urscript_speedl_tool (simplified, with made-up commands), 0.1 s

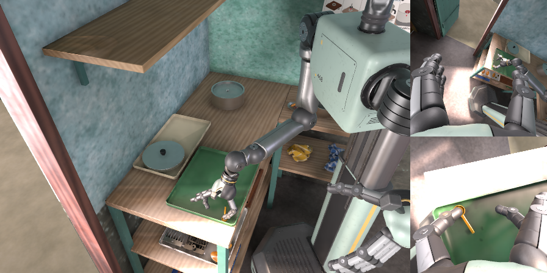R 2 998 714, -32 91 -28, -83 -13 54, 60, tips 0 -40 137, 23 100 131, 0 38 138, -23 102 130. L 228 501 322, -72 63 29, 14 -27 95, 126, tips 0 76 145, 23 -74 147, 0 -74 147, -23 -74 147. Base. Camera 1026, -3 65 76, 100 4 0

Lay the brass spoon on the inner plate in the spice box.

right: speedl(in_tool([-0.016, 0.052, 0.000, 0.00, 0.00, 0.00]), a=5)
right: rq_move(133)
right: set_thumb([0.000, 0.000, 0.000])
right: set_index([0.000, 0.000, 0.000])
right: set_middle([0.000, 0.000, 0.000])
right: set_ring([0.000, 0.000, 0.000])
left: speedl(in_tool([0.000, 0.000, 0.000, 0.00, 0.00, 0.00]), a=5)
left: rq_move(0)
left: set_thumb([0.000, 0.000, 0.000])
left: set_index([0.000, 0.000, 0.000])
left: set_middle([0.000, 0.000, 0.000])
left: set_ring([0.000, 0.000, 0.000])
set_base([0.000, 0.000, 0.00])
